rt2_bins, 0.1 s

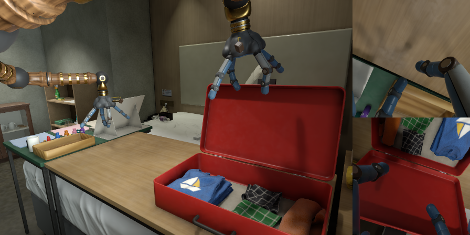R 721 -473 419, 21 -9 -97, 45 89 1, 108, tips 0 -68 179, 145 0 157, 0 60 179, -146 0 157. L 744 436 159, -1 0 -100, -23 -97 0, 31, tips 0 25 179, 146 0 158, 0 -25 179, -146 0 158. Base. Camera -14 -768 502, 74 63 -23, 64 -77 -4

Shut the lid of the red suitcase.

0 132 128 133 126 125 134 131 128 128 128 128 128 128 128 126 128 128 128 128 128 128 128 128 128 128 215 128 128 128 128 128 128 128 128 128 128 128 128 128 128 128
